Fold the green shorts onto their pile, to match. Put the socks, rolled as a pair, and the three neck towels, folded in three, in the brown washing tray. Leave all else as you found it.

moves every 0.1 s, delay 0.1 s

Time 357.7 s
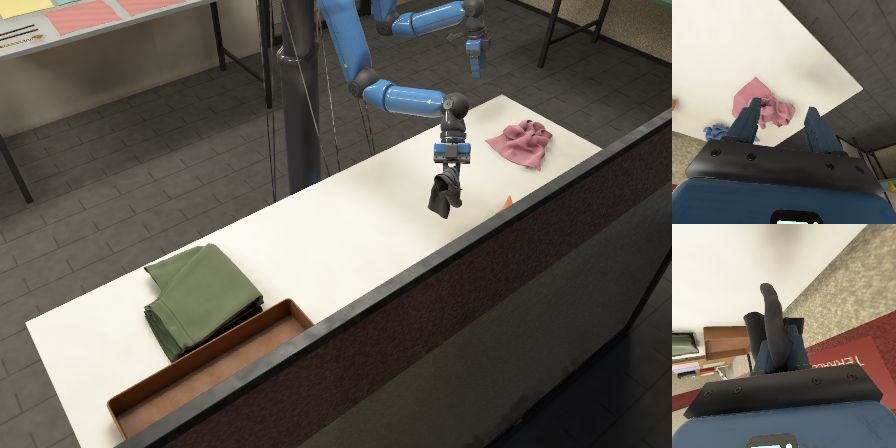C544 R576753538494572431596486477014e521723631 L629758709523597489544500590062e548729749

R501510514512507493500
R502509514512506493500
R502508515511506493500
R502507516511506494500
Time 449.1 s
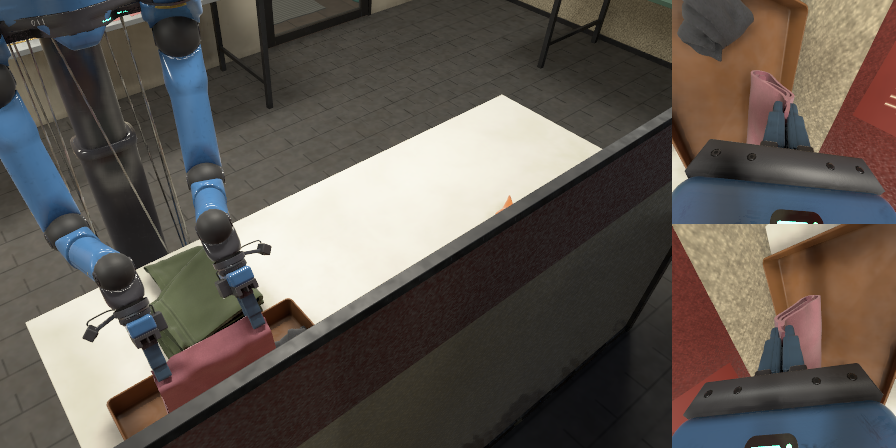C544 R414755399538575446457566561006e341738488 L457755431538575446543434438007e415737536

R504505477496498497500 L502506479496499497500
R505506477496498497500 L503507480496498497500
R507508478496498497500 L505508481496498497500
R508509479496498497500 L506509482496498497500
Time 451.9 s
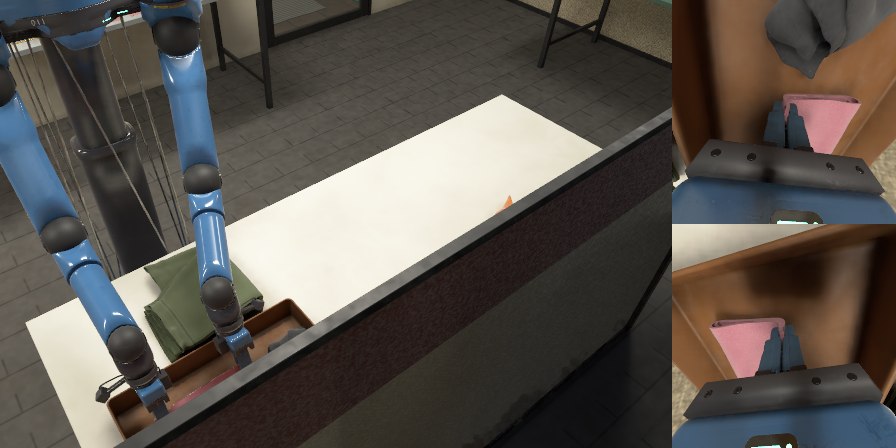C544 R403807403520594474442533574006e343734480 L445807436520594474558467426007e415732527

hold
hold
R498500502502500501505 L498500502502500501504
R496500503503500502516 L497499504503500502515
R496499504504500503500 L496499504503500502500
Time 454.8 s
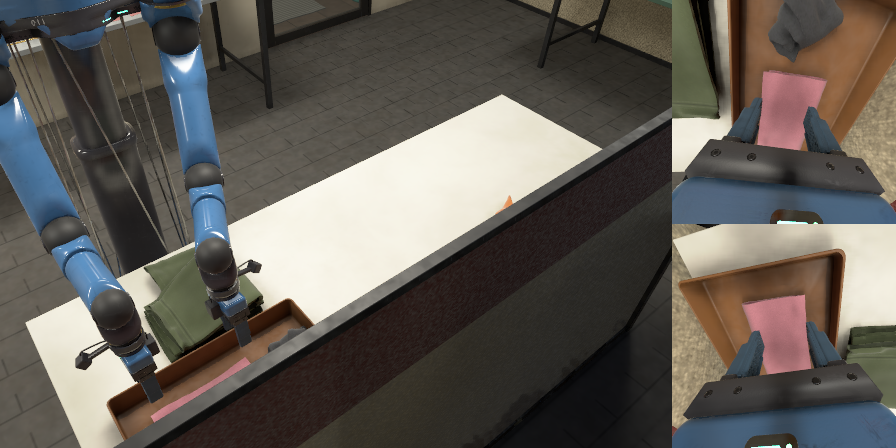C544 R401772405510599487439517577060e347729474 L444772438510599487561483422059e418728522

R501499501 B498517501
B497524501
L502499502 B497531502
B496537502
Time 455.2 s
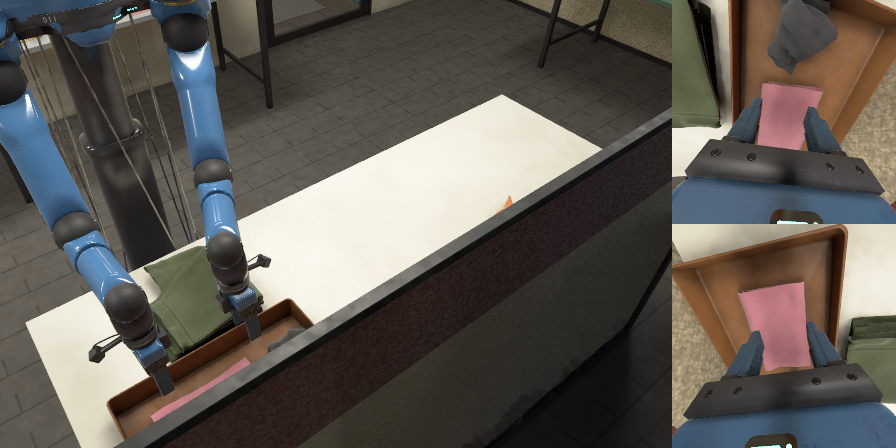C544 R408772410511599487438517577060e353729479 L450772444511599487561483423059e423728527

B495542502
B495547502
B494552503
B494555503
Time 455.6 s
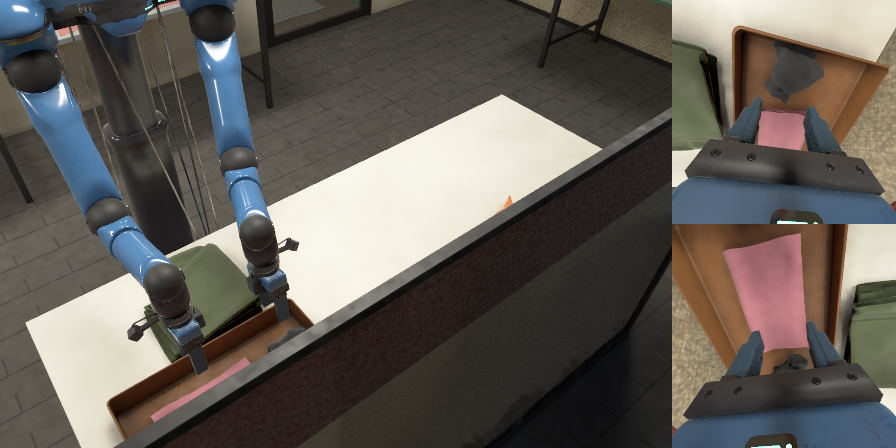C544 R424772423511599487438517576060e368729490 L466772457511599487562483423059e438728539

B494558503
B494560504
B493561504
B493562503
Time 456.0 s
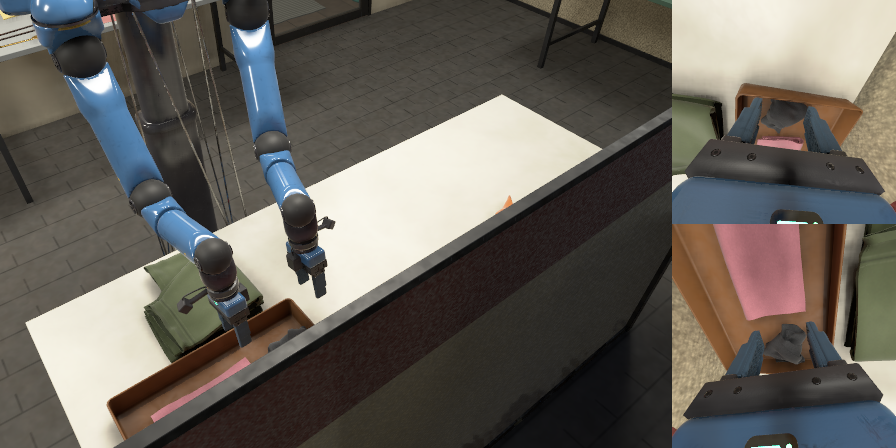C544 R446772440511599487437517576060e388729507 L488772475511599487562483424059e458728556

B493562503
B493560503
B493558503
B494555503
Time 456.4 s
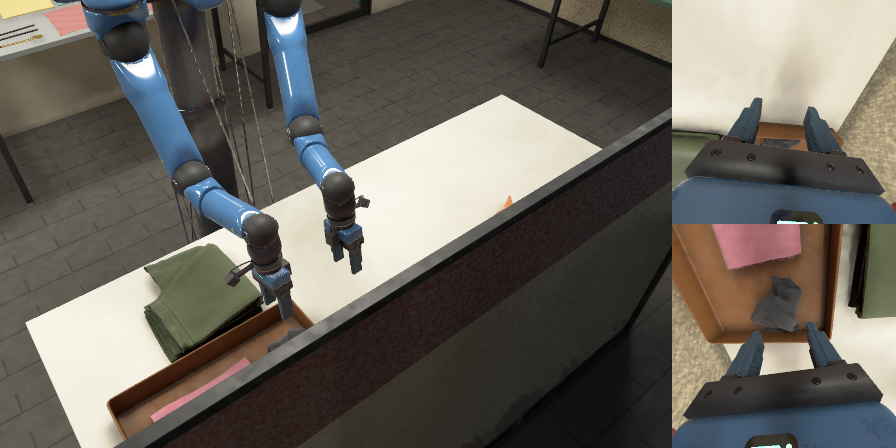C544 R468772459511599487436517575060e410729525 L510772493511599487563483424059e479728574

B495552503
B495547503
B495543503
B496537502
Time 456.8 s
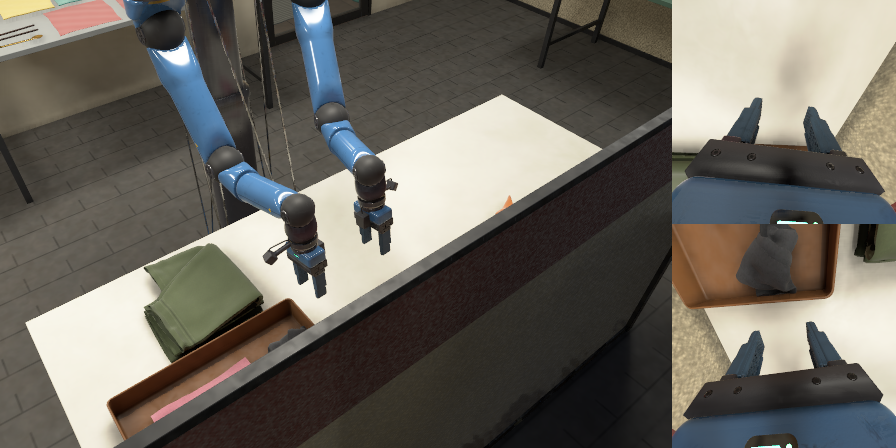C544 R487772474511599487436517575060e428729540 L528772509511599487564483425059e497728590

B497531501
B497524501
B498517501
B499510501
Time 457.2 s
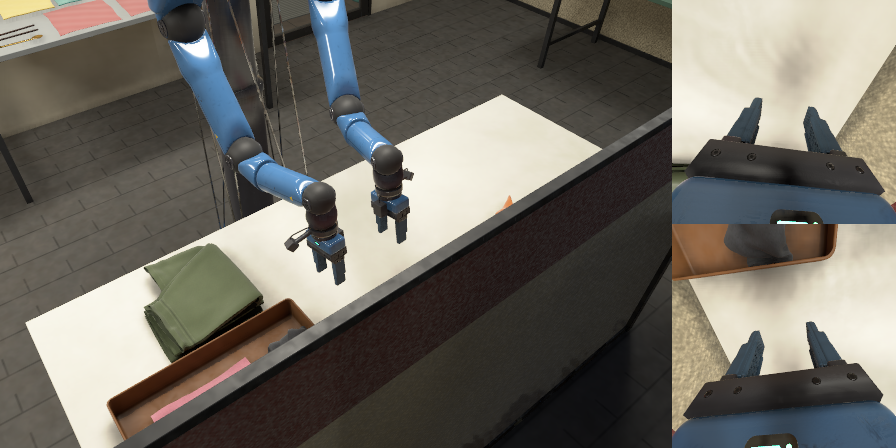C544 R497772483511599487435517574060e439729549 L538772518511599487564483425059e508728600

B500505501
R498500499 B500505500
B500511500
B499520501
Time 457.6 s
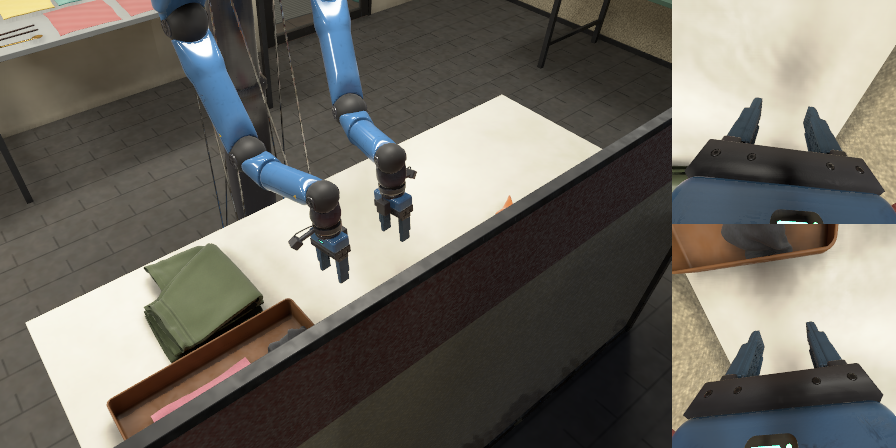C544 R499772484511599487435517574060e442729551 L540772519511599487564483425059e510728602

B499527502
B499534502
B499541503
B499547503
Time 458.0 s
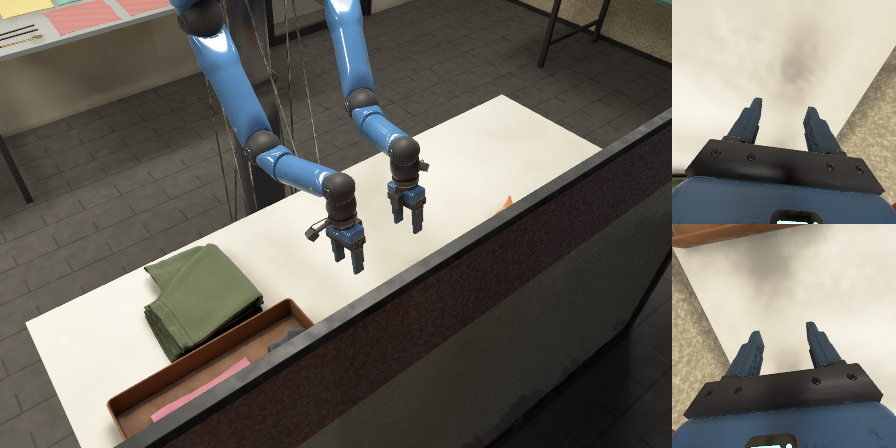C544 R510772493511599487435517574060e451729558 L551772528511599487565483426059e519728609

B499551502
B499555503
B499559503
B498562503
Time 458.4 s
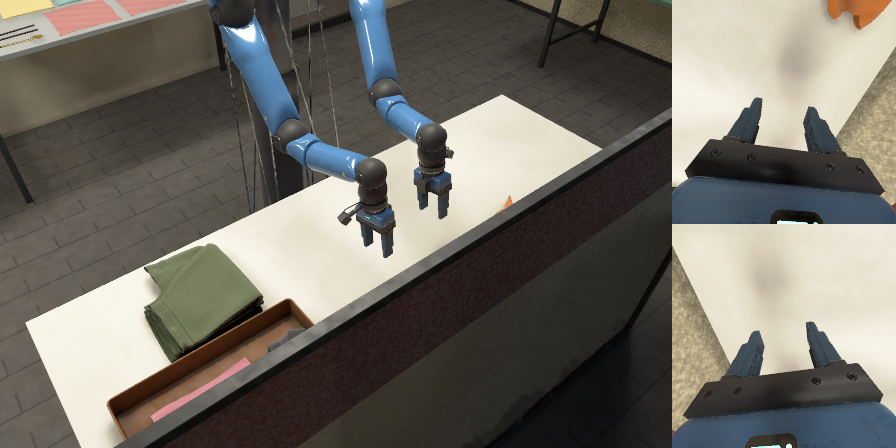C544 R530772507511599488434517573060e470729572 L571772543511599487565483426059e537728623

B498563504
B498564504
B499564504
B498563503
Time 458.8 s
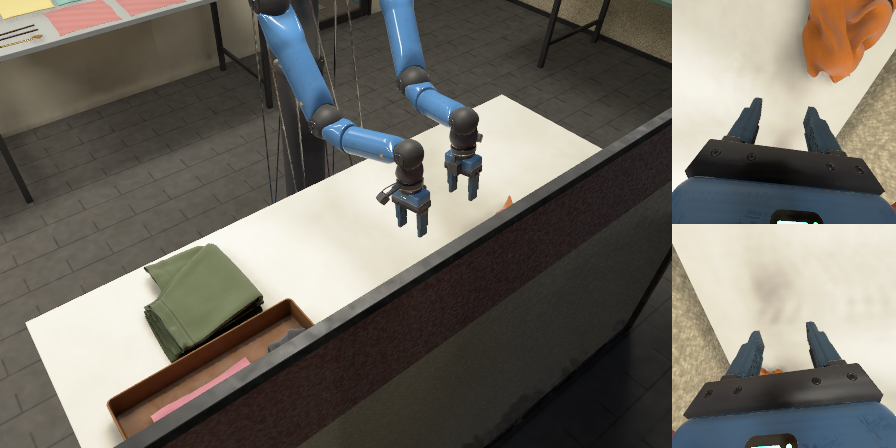C544 R554772525511599487433517573060e493729589 L594772562511599487566483427059e560728641

B498560503
B499556503
B499553504
B499549503
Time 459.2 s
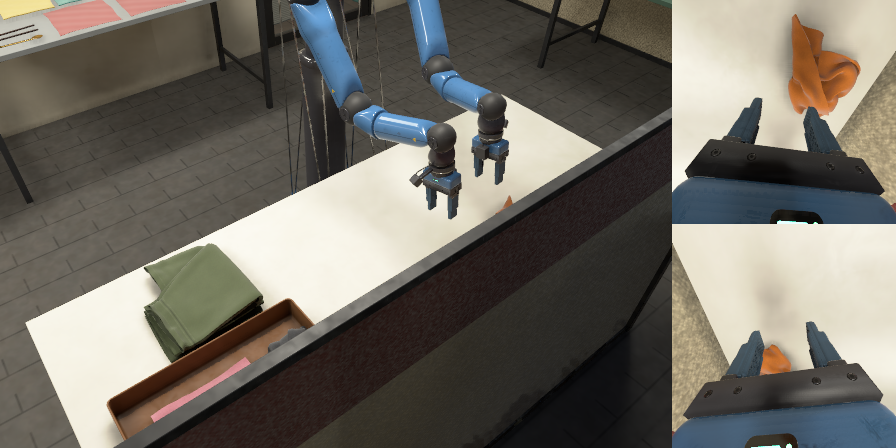C544 R576772542511599488432517572060e514729606 L616772579511599487567483428059e581728659

B499542502
B499536502
B499530502
B500523501
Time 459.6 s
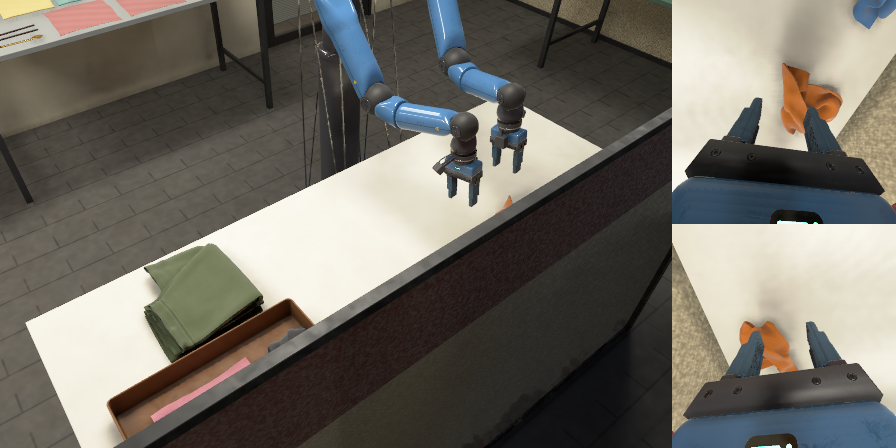C544 R592772554511599488432517571060e530729618 L631772591511599487568483428059e596728671

B500514501
B500507501
hold
hold
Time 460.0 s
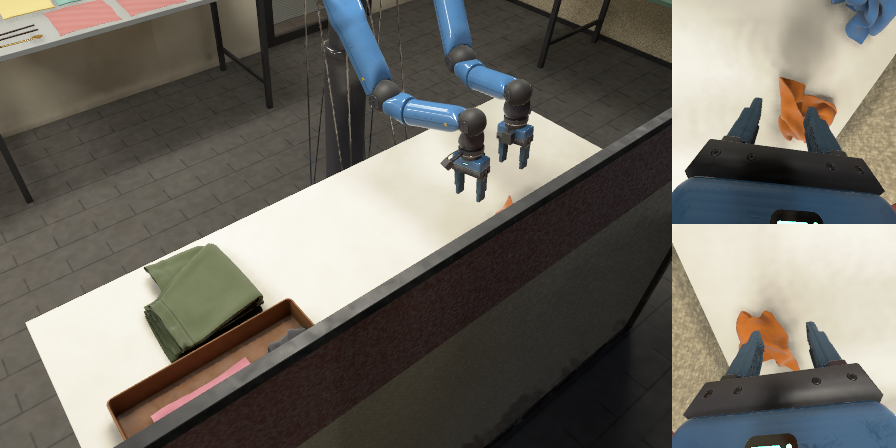C544 R596772558511599488432517571060e536729622 L636772595511599487568483428059e602728676

hold
hold
hold
hold
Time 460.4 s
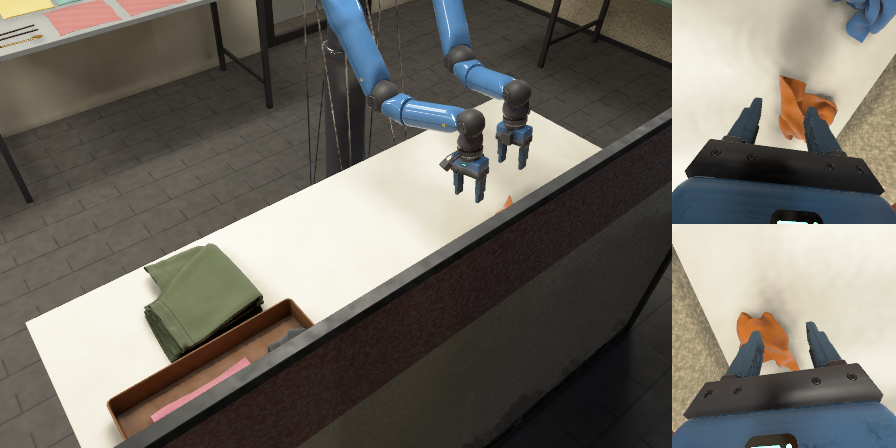C544 R596772557512599488432517571060e536729622 L635772594512599488568483428059e602728676

hold
hold
hold
L500500501
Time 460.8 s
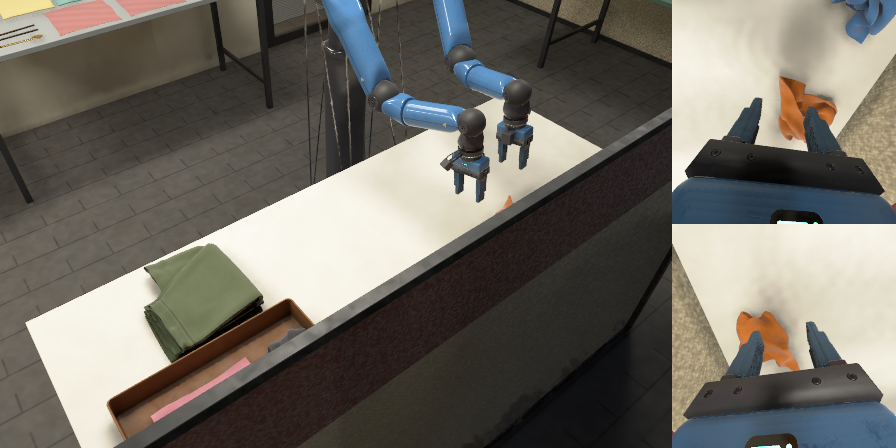C544 R596772557512599488432517571060e536729622 L635772595512599488568483428059e602728676

L502500502 B500500498
L504499504500499500500 B500500496
L505499505 B500500494
L506500506500498500500 B500500493
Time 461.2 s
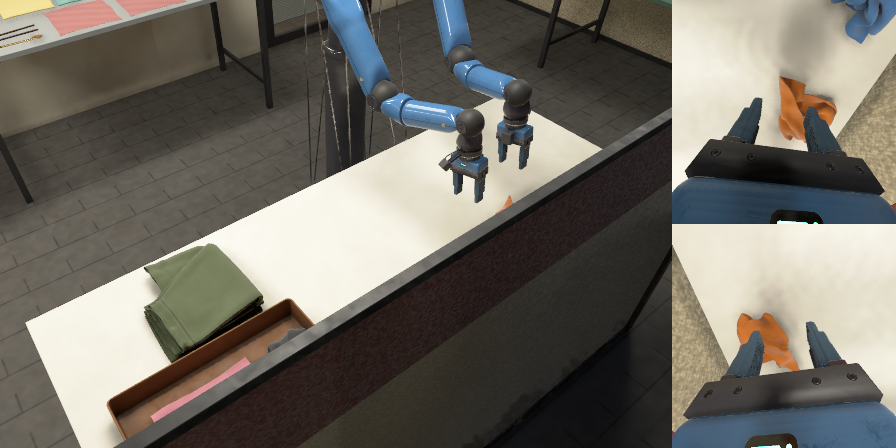C544 R595772557511599488432517572060e535729622 L636772595512599488568483428059e602728676

L507500507500498500500 B500500491
L508500508500498500500 B500500489
L510499509500497500500 B500500488
L511499511500497500500 B500500486
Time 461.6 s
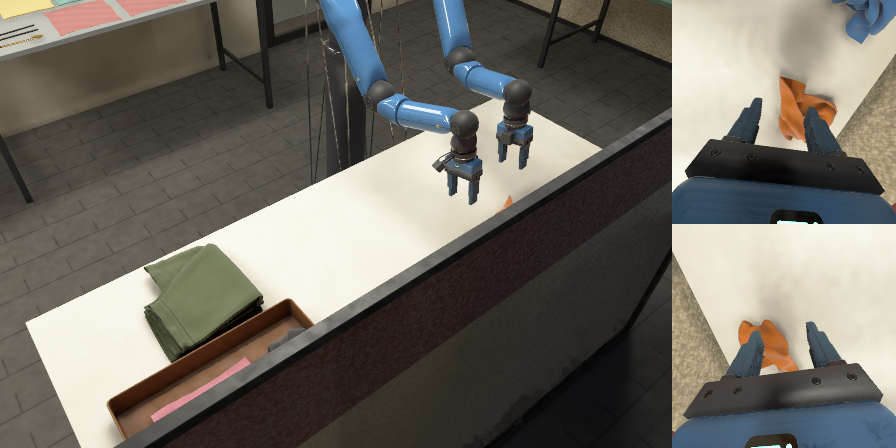C544 R590772555511599487435517574060e533729622 L635772595512599488568483428059e602729676

L512500513500497500500 B500500485
L513500513500497500500 B500500483
L515500514500496500500 B500500482
L515500515500496500500 B500500481
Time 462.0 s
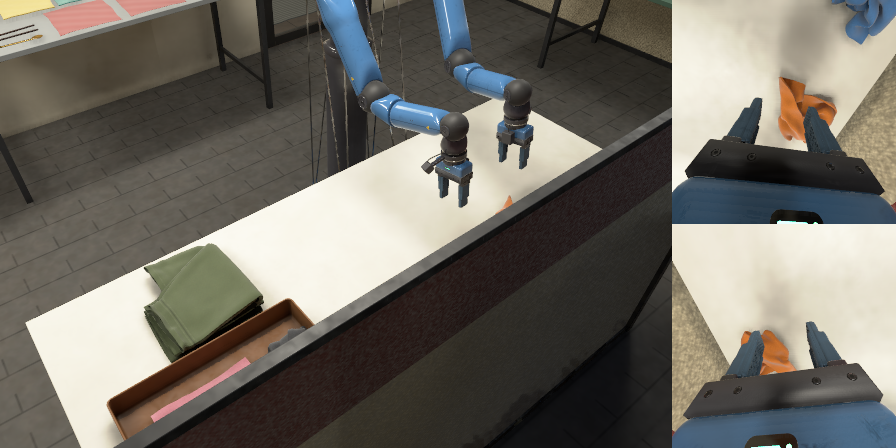C544 R582772552510599487438517577060e529729622 L635772595511599487568483428059e602731676

L516500516500496500500 B500500480
L517499516500496500500 B500500479
L517499517501496500500 B500500478
L517500518501496499500 B500500478
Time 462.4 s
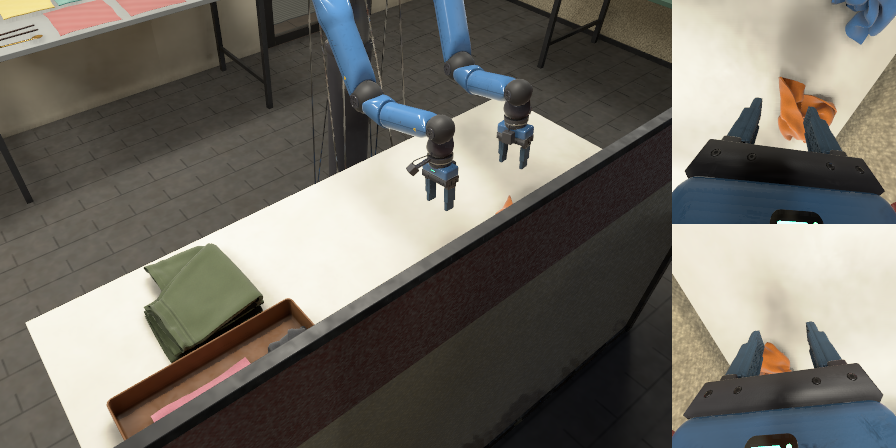C544 R572772549510599486443517580060e523729622 L636772595511599487568483429059e602733675

L518500518500495499500 B500500477
L519500518500495500500 B500500476
L519500519500495500500 B500500476
L520499519500495500500 B500500477
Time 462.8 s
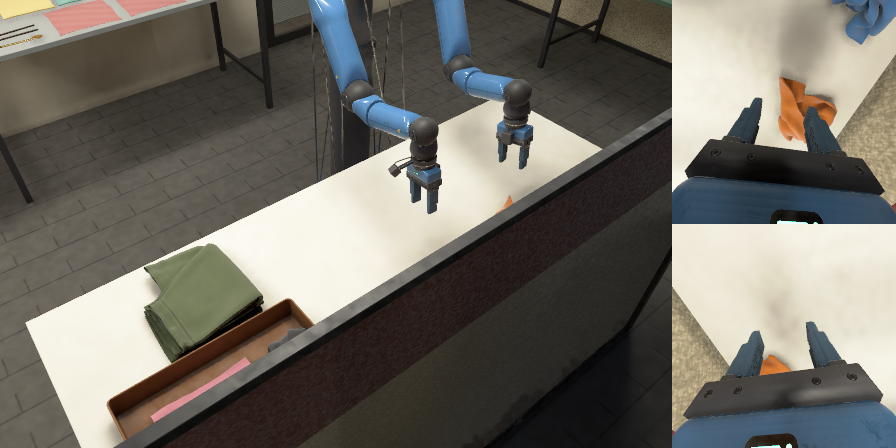C544 R560772546509599486449517584060e517729623 L636772595512599488568483428059e602735674

L519500519500495500500 B500500476
L519500519500495500500 B500500476
L519499518500495500500 B500500476
L518500518500495500500 B500500477
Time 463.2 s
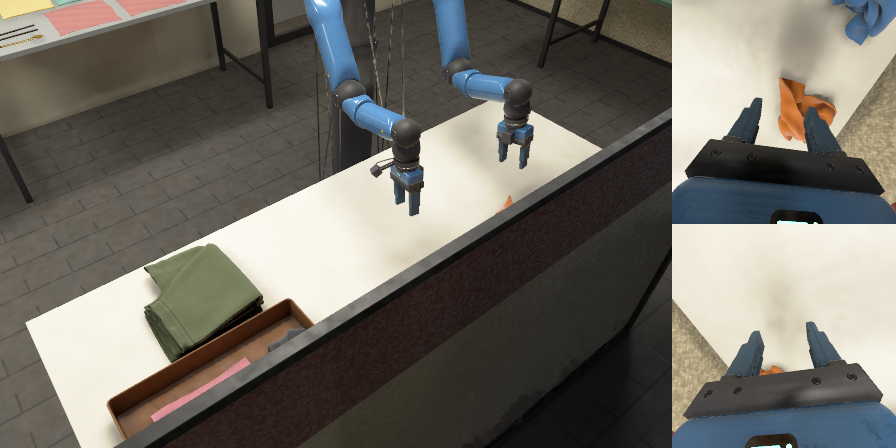C544 R548772544508599485455517588060e510729624 L636772595512599487568483429059e601737674

L517500518500496500500 B500500477
L518500517501496500500 B500500478
L517500516501496500500 B500500479
L516500516500496499500 B500500480
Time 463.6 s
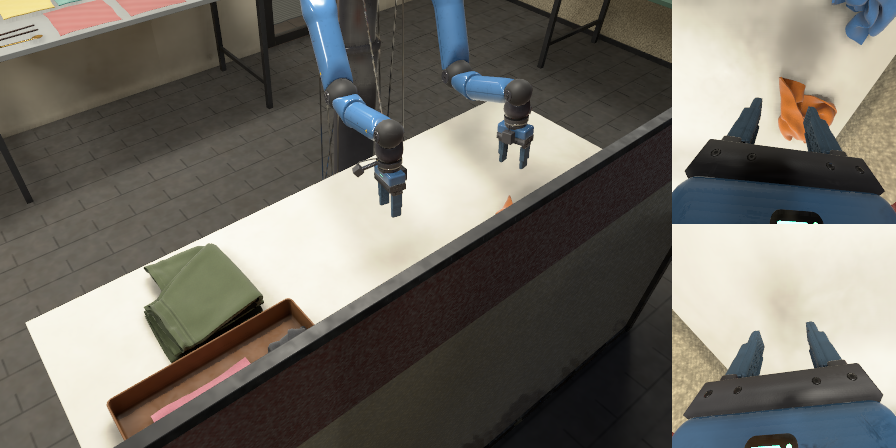C544 R537772543506599485462517591060e504729625 L636772595511599488568483429059e600739673

L515500515500496499500 B500500481
L515499514500496500500 B500500481
L514499514500496500500 B500500483
L512500512500497500500 B500500484
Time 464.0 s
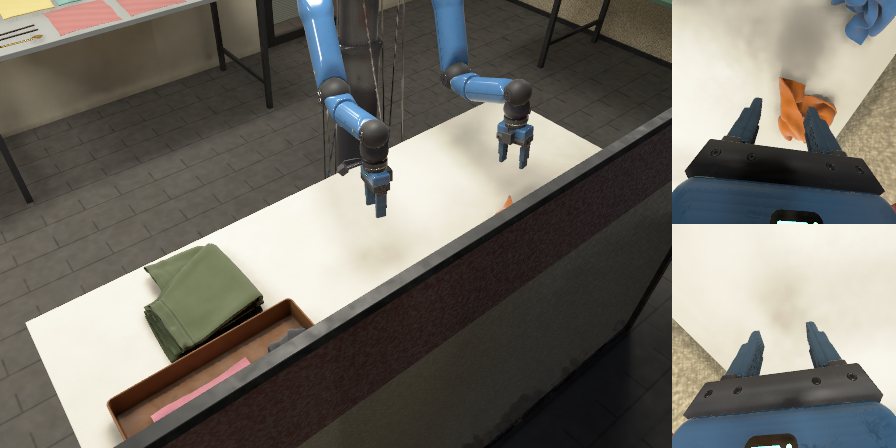C544 R527772543506599484467517593060e499729627 L636772595512599487568483429059e600740672

L511500511500497500500 B500500486
L510500510500497500500 B500500487
L509500509 B500500489
L507500507500499500500 B500500491
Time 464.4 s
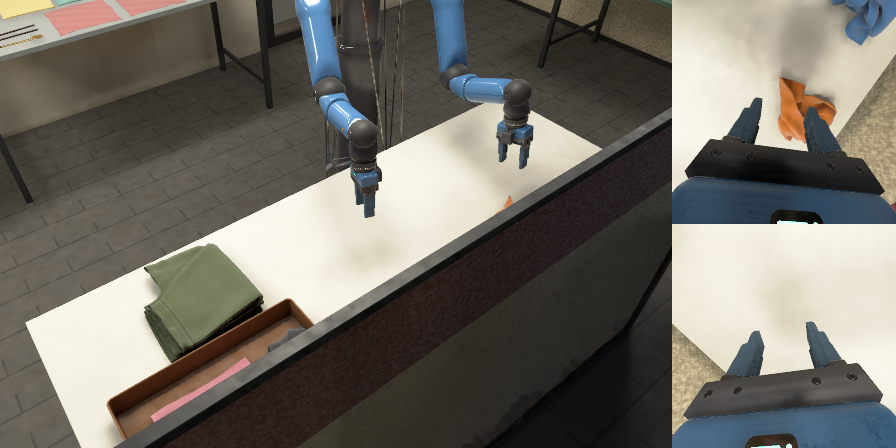C544 R519772543505599484471517594060e495729628 L635772595512599487568483429059e599741672

L506500506500498500500 B500500492
L505500505 B500500494
L504499503 B500500496
L502499502 B500500497
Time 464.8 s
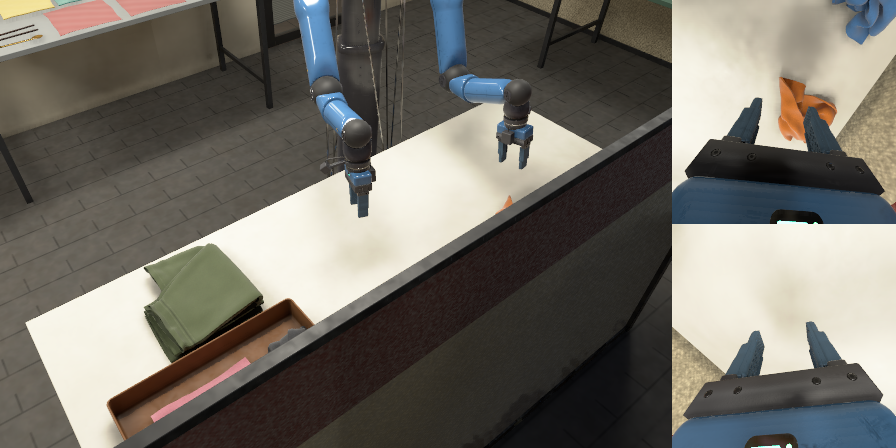C544 R516772544505599484473517595060e493729629 L636772595511599487568483429059e598741671

hold
hold
L504508496501501501497
L509516492502502502491
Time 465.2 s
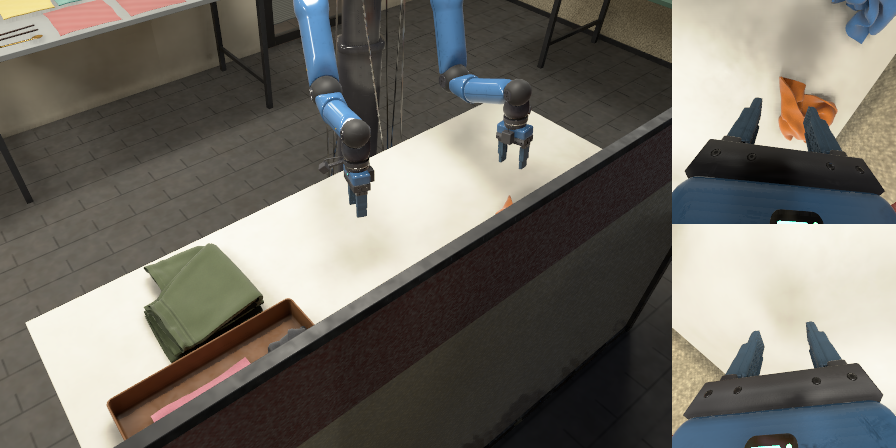C544 R515772544504599484473517595060e493729629 L636772595511599487567483428059e598741671

L514523488503502502500
L516527485503502503484
L517529485503503503500
L517528486503503503493
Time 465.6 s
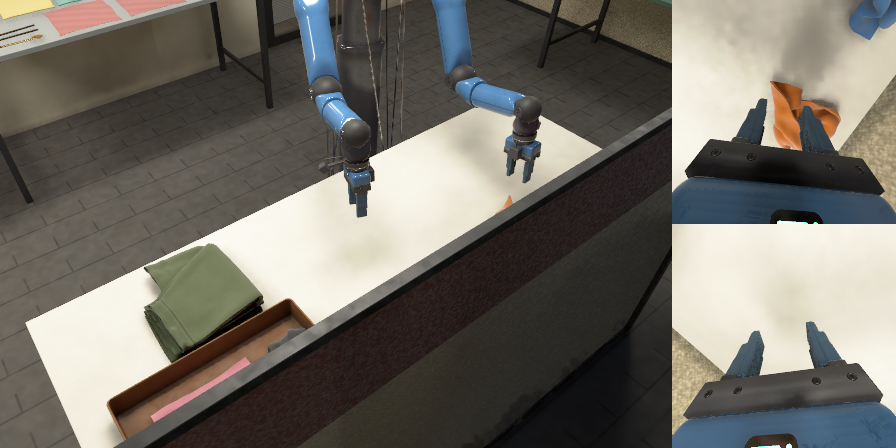C544 R515772544504599484473517595060e493729629 L642783589507599492566490425043e602738666

L514524487503502502500
L511518490502502501500
L506509495
L502502499
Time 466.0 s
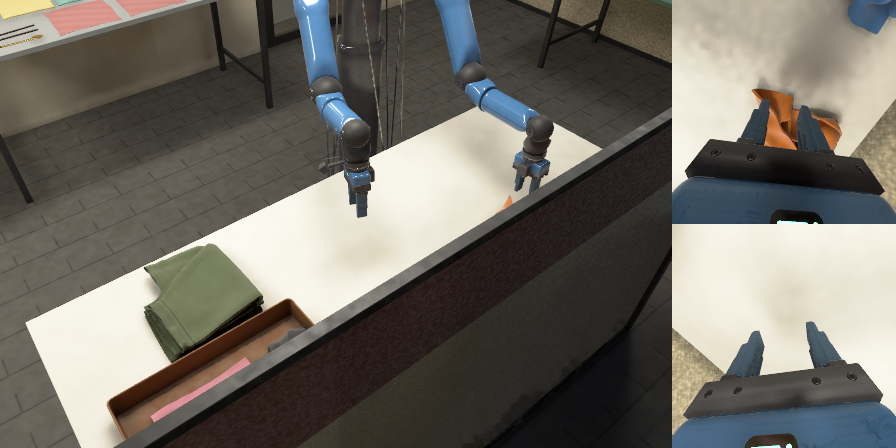C544 R515772544504599484473517595060e493729629 L647793584503600496563495423040e608733658

hold
L500499500500500500500
hold
L500500500
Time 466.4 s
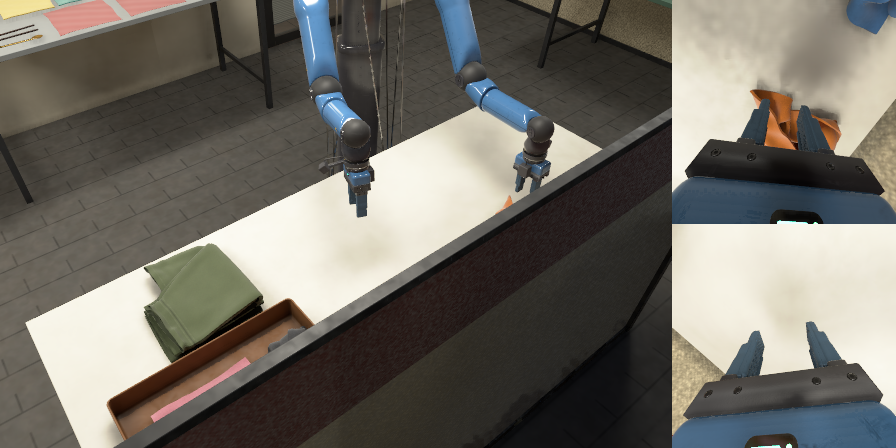C544 R515772544504599484473517595060e493729629 L648793584503600496563495423040e608732657

hold
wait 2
L500500499
hold
hold
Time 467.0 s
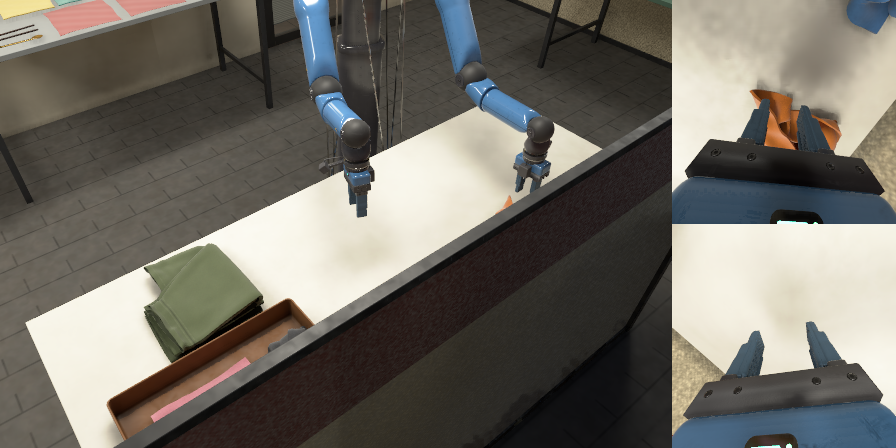C544 R515772544504599484473517595060e493729629 L648793584503600496563495423040e608732657

L500499500
hold
L500503499500500501500
L500509496502500502500
L500516493503500502503
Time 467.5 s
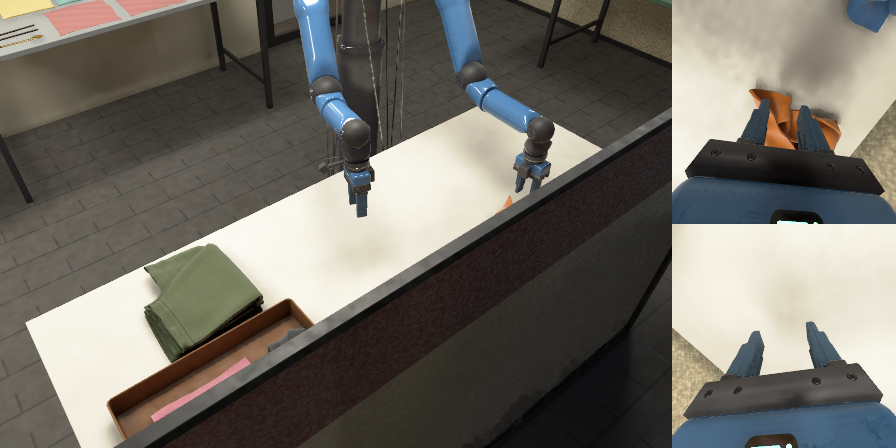C544 R515772544504599484473517595060e493729629 L648794583503600496563495423040e609732656

L499521493503500503500
L499524496503500503500
L500524498
L500522500
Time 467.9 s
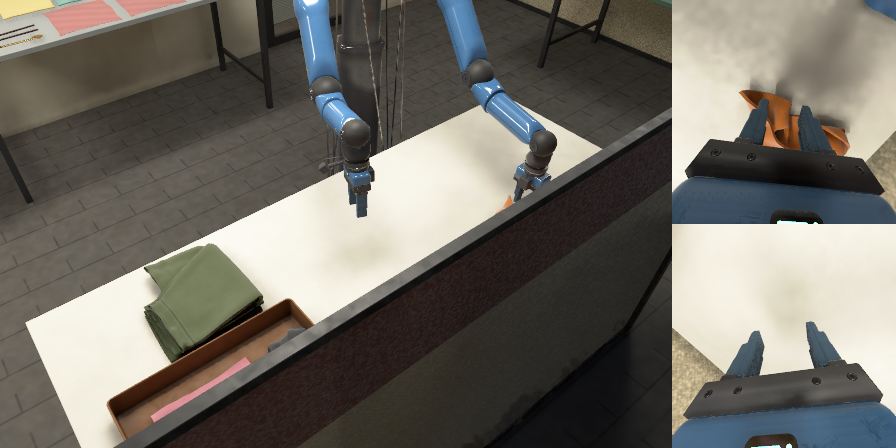C544 R515772544504599484473517595060e493729629 L648803581499600501563502422043e612726649

L500518501
L500512501
L500505500
hold
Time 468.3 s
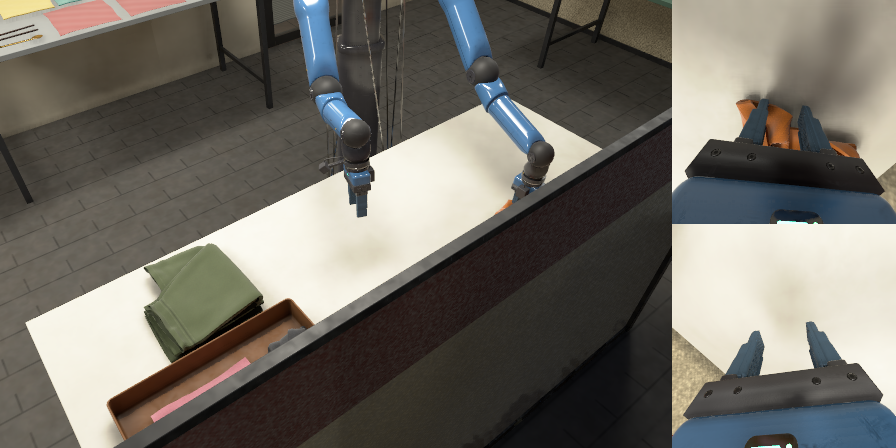C544 R515772544504599484473517595060e493729629 L648811581499600501563502422043e614722646

hold
hold
L499500501500500500495
L499500502500500500490
L498501502
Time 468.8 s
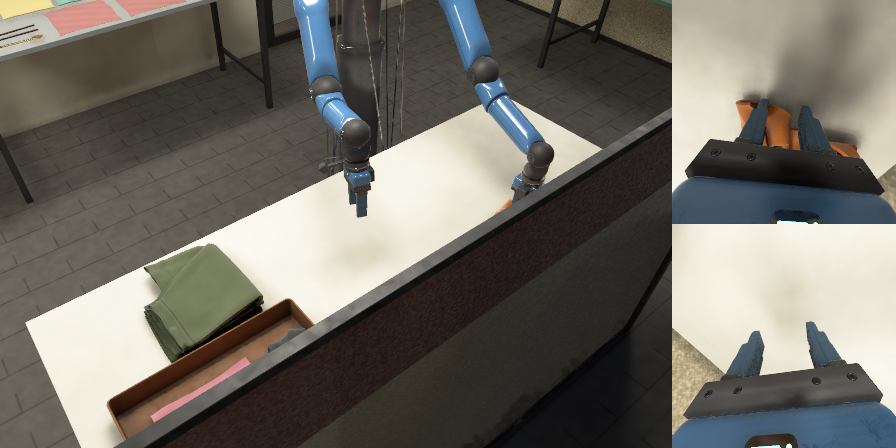C544 R515772544504599484473517595060e493729629 L647811581499600501563502422043e614723646

L498501502501500500486
L498500502
L499500502500500500495
L499501502
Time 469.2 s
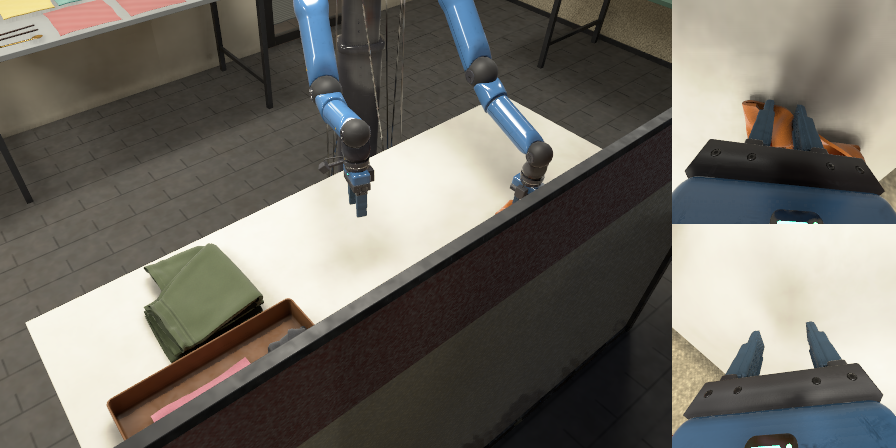C544 R515772544504599484473517595060e493729629 L647811582498600502563503422029e613724647

L499501502500500500496
L498500502
L498501502501500501495
L498501502
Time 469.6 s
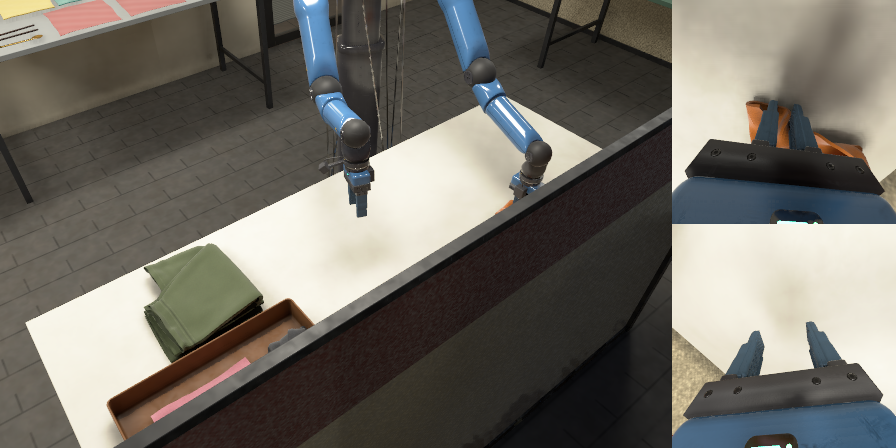C544 R515772544504599484473517595060e493729629 L646811583498600502563503422020e612725648

L498500502501500500492
L498501503501500500492
L498502503501500501500
hold
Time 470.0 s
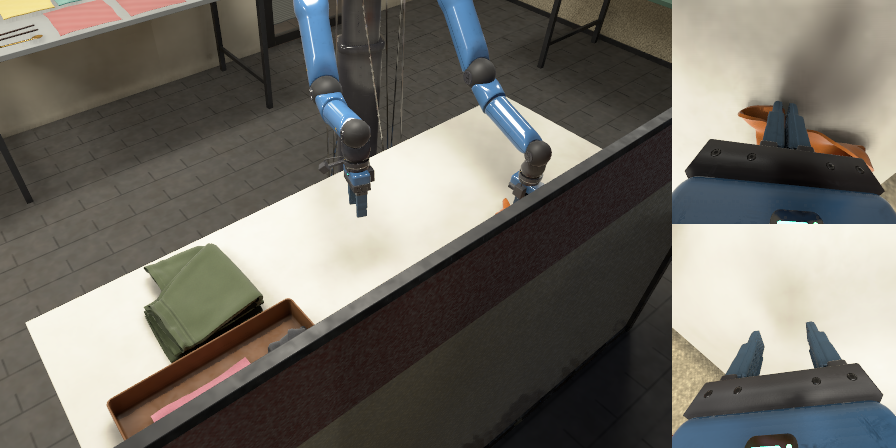C544 R515772544504599484473517595060e493729629 L645811583498600503563504422008e612725648

hold
L500502501
hold
hold
R497499502498498499500 L500494501499500499500
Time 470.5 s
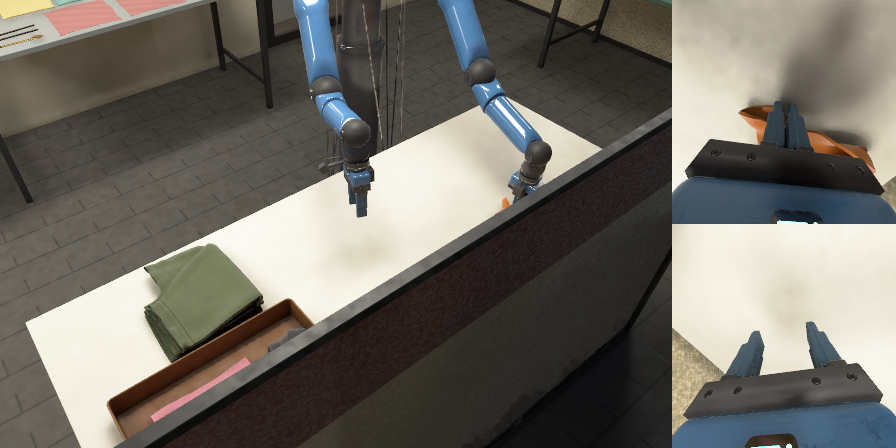C544 R515772544504599484473517595060e493729629 L645811584497600503563505423008e612725648

R495498503497496499500 L499486501498500498500
R493497504496496499500 L498481501497501497500
R492496505495495498500 L498477500496501496500
R492497505495494498500 L497474500496501496500
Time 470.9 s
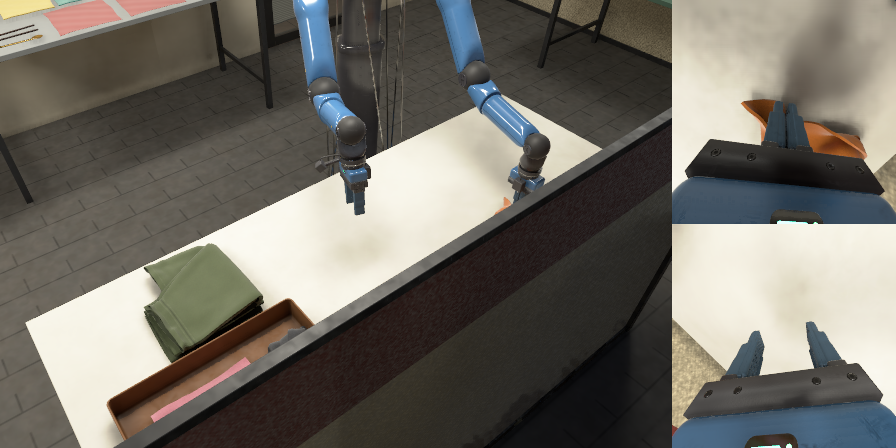C544 R513771545507598479469522592060e491731632 L645804584500600500562500422006e609730653

R493497505495494498500 L497473500496502497500
R493496505494494498500 L497471499495502496500
R493495505494495497503 L496470499494502495500
R493495505494495497500 L495468498493503495500
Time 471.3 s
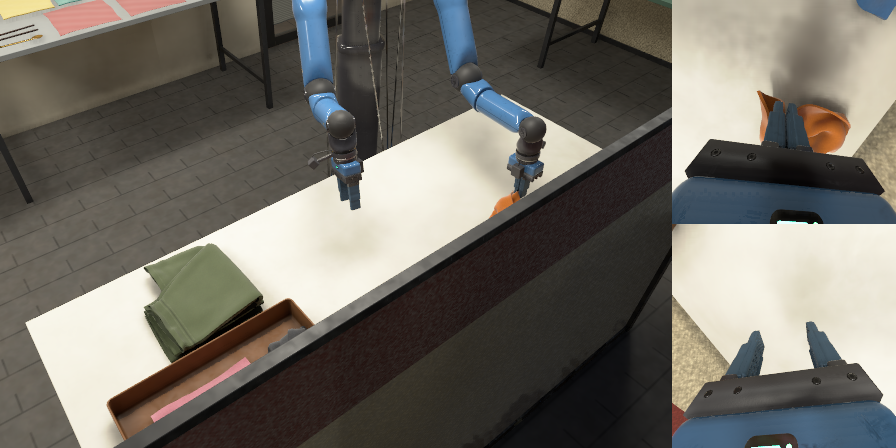C544 R510769547513595472461531587060e488735638 L643792584506600492560490421006e605735659

R493494505494495497504 L493466497492503495500
R493493506493496496500 L492464496491503494500
R493493506493496496500 L490462495490504494500
R494493505493495496500 L489461494490504493500
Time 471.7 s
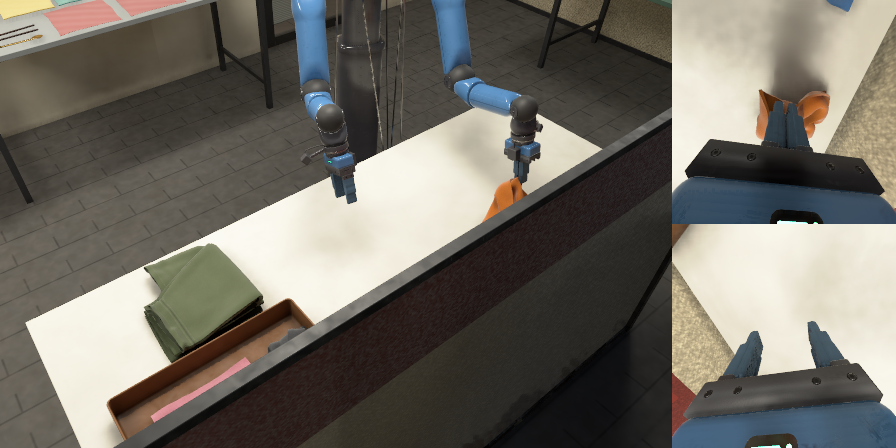C544 R507767549520591463458542580064e484739645 L640777582514597479555475420006e601738665

R495492504493495496505 L488461493490504493500
R495492505493495496500 L487460492489504493500
R496492505493495495500 L486459492489504493500
R497491505495499492500 L484458492490504494500
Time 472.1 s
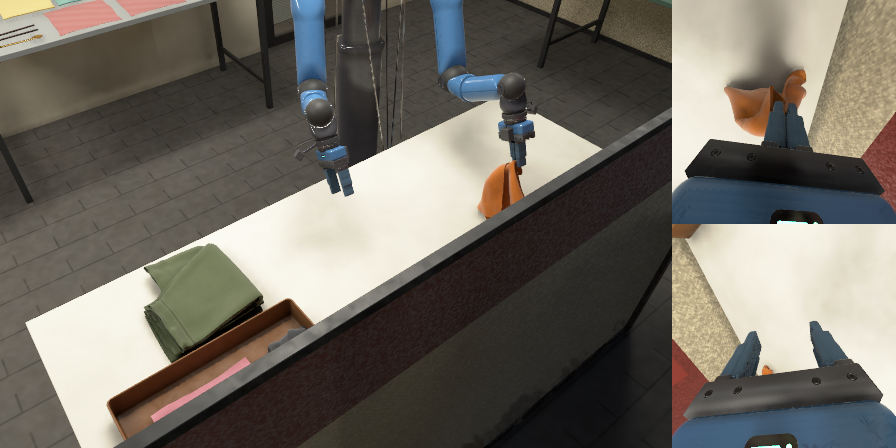C544 R505763551529585456454552572069e482742651 L634759579522590463546457423006e597741669

R498492506498504489500 L482458493490504495500
R499492505500507487500 L480459493490504495500
R500492506502509486503 L477459492491503496500
R500491506503510485500 L475459492492503496500
